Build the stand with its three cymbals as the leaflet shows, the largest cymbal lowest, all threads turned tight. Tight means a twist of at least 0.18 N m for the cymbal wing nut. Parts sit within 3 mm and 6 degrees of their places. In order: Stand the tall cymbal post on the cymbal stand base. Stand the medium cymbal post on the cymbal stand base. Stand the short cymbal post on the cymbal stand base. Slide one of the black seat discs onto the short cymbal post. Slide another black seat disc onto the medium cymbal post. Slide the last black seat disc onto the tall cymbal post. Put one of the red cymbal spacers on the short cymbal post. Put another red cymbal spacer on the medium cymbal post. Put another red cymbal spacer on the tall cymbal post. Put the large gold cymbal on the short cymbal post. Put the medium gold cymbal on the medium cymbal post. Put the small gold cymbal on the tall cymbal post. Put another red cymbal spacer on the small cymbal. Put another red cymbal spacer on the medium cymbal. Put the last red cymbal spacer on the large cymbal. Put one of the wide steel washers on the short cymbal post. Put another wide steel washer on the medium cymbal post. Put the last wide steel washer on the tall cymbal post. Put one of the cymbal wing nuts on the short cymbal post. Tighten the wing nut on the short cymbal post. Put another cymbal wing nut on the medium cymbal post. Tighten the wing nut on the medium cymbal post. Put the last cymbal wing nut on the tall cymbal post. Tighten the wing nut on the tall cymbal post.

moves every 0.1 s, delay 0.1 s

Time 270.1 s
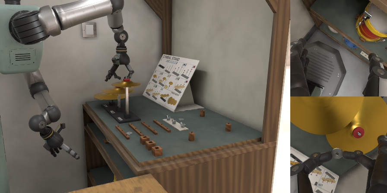C514 R461570633500600500404500527018t500479629i523585642m500515630r477591639e463474563 L400652569536583542582494443126t500576645i523426647m500426647r477426647e354584617

R468502502500488500500
R477501501500491501500
R487500500
hold
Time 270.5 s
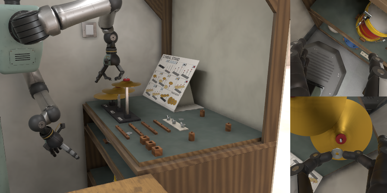C514 R450571634500600500401500511018t500479629i523585642m500515630r477591639e461474565 L400652569536583542582494443126t500576645i523426647m500426647r477426647e354584617

R499500500500500500500
hold
R499500499
R497507496
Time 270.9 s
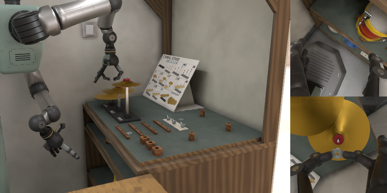C514 R449572634500600500401500511018t500479629i523585642m500515630r477591639e461474565 L400652569536583542582494443126t500576645i523426647m500426647r477426647e354584617

R496515493
R497519493
R498518495
R499514499
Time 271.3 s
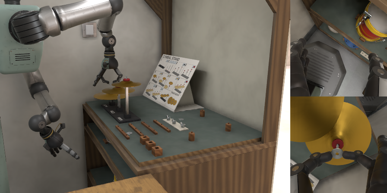C514 R449578632500600500401500511018t500479629i523585642m500515630r477591639e463479564 L400652569536583542582494443126t500576645i523426647m500426647r477426647e354584617

R499509502
R499505502
hold
hold
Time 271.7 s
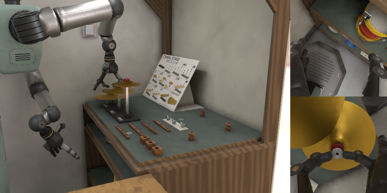C514 R449582632500600500401500511018t500479629i523585642m500515630r477591639e463481565 L400652569536583542582494443126t500576645i523426647m500426647r477426647e354584617

hold
R499499501
hold
R499501501
R499502501
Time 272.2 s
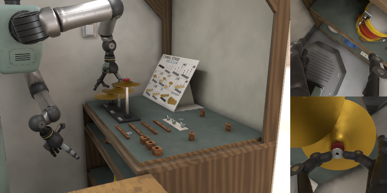C514 R449582633500600500401500511018t500479629i523585642m500515630r477591639e463481566 L400652569536583542582494443126t500576645i523426647m500426647r477426647e354584617

R499502501
R499502501
hold
R499500500
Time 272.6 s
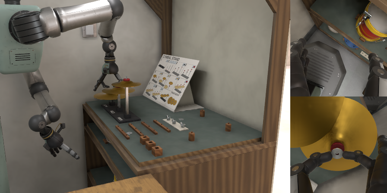C514 R449583633500600500401500511018t500479629i523585642m500515630r477591639e463481566 L400652569536583542582494443126t500576645i523426647m500426647r477426647e354584617

hold
hold
R499501499
R499504499e499499501
R499506499e499501502
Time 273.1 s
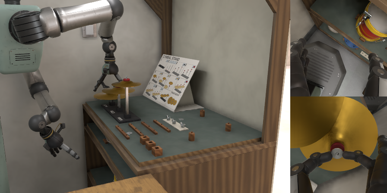C514 R449584633500600500401500511018t500479629i523585642m500515630r477591639e463481567 L400652569536583542582494443126t500576645i523426647m500426647r477426647e354584617

R499506499t500503499i500501499m500496499
Rt500501500i500501500m500499500
Rt500499500i500500501m500501500
hold
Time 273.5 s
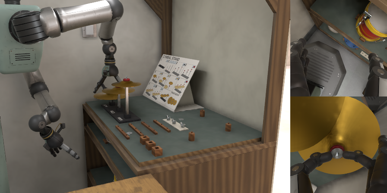C514 R449586633500600500401500511018t500479629i523586642m500515631r477591639e462482567 L400652569536583542582494443126t500576645i523426647m500426647r477426647e354583617

Rt500498500m500501500
Rt500496500i500506496m500506500r500505496
Rt500497500i500511493m500507500
Rt500499500
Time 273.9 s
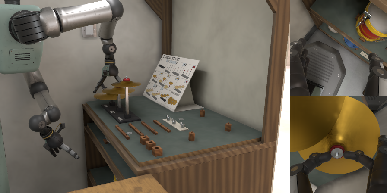C514 R449586633500600500401500511026t500476629i523590639m500519631r477592638e463482567 L400652569536583542582494443126t500576645i523426647m500426647r477426647e354583617

Ri500506495r500510492
Ri500504497m500501500
Ri500505496
Rr500504496
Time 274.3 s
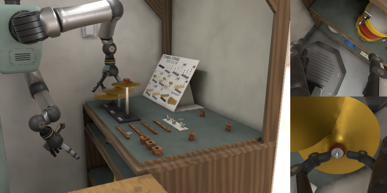C514 R449586633500600500401500511029t500476629i523595636m500522631r477600631e463482567 L400652569536583542582494443126t500576645i523426647m500426647r477426647e354583617

Ri500504497r500502498
Ri500504497r500502498
Ri500504497
R499497500i500504496r500504496
R501485500i500504496
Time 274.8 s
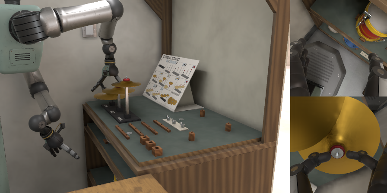C514 R449586633500600500401500511029t500476629i523599632m500522631r477600632e462482567 L400652569536583542582494443126t500576645i523426647m500426647r477426647e354584617

R505473501i500503497
R520469503500502499500r500503498
R536472504500504499500t500499500m500501500
R546478501500505500500
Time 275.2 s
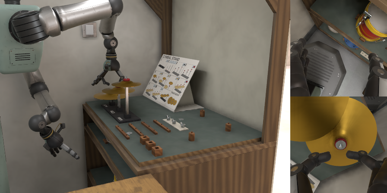C514 R455575634501600500401500513029t500476629i523602629m500522631r477601631e462476564 L399652569536583542582494443126t500576645i523426647m500426647r477426647e354583617

R550484496500506500500m500501500
R551488490500506500500
R550492485500506500500t500499500m500501500
R549497480500506500500e505501492
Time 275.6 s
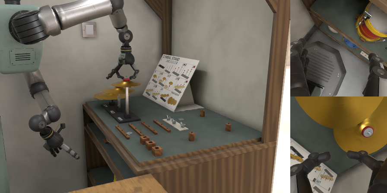C514 R477569632500600500402500521030t500475629i523602629m500523631r477603629e464475561 L400652569536583542582494443126t500576645i523426647m500426647r477426647e354583617

R548501477499505499500
R547503475500505499500
R545506473500506500500t500499500m500501500
R543509471500505500500
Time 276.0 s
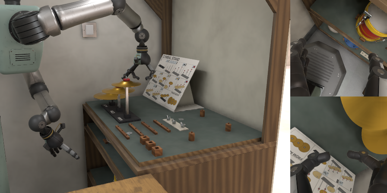C514 R498570623500600500404500529031t500475629i523602629m500524631r477603629e467477556 L400652569536583542582494443126t500576645i523426647m500426647r477426647e354584617

R543510470500505499500
R540512469500505499500
R539513467500505499500t500499500
R536517465499506499500
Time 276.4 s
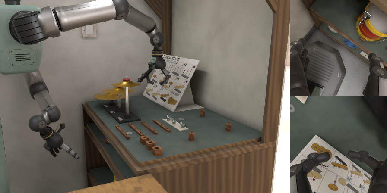C514 R517575610500600500407499536033t500474629i523602629m500525631r477603629e471483553 L400652569536583542582494443126t500576645i523426647m500426647r477426647e354584617

R533519464499506499500m500501500
R530522462500505499500e507530492
R526523461500505500500e508530492
R521527460500506500500
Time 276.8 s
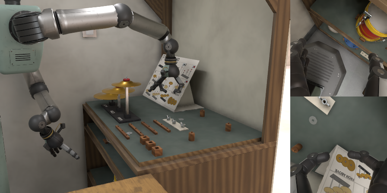C514 R532584594500600500410500544034t500473629i523602629m500525631r477603629e474494549 L400652569536583542582494443126t500576645i523426647m500426647r477426647e354584617

R517528461500505499500t500499500
R511525465500505499500e505523485
R506521472500504499500
R502513484
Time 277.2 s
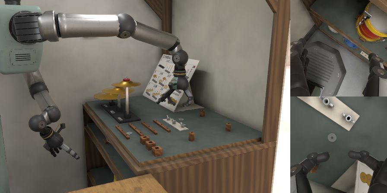C514 R540596579500600501414500551035t500473629i523602629m500525631r477603629e477502542 L400652568536583542582494443126t500576645i523426647m500426647r477426647e354584617

hold
R498498500
hold
hold
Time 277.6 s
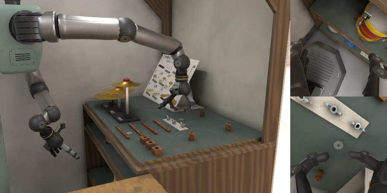C514 R541598576500600500414500551035t500473629i523602629m500525631r477603629e477503541 L400652569536583542582494443126t500576645i523426647m500426647r477426647e354584617

hold
hold
R497498500
hold
hold
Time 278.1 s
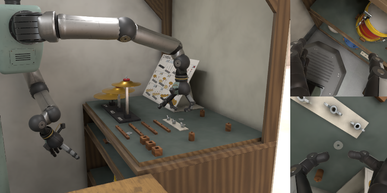C514 R541598576500600500414500551035t500473629i523602629m500525631r477603629e477503540 L400652568536583542582494443126t500576645i523426647m500426647r477426647e354584617

hold
R498508500
R499517501
R499520502
R499518502
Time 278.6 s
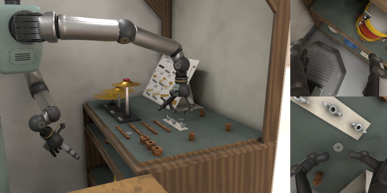C514 R541603576500600500414500551035t500473629i523602629m500525631r477603629e476508544 L400652568536583542582494443126t500576645i523426647m500426647r477426647e354584617

R498513501
R498509500
R498505499
hold
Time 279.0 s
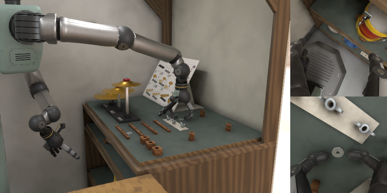C514 R541609577500600500414500551035t500473629i523602629m500525631r477603629e475512546 L400652569536583542582494443126t500576645i523426647m500426647r477426647e354584617

Rm500501500
R498499500t500502500m500498500
Rt500505500m500495500
hold
Rt500504500m500495500
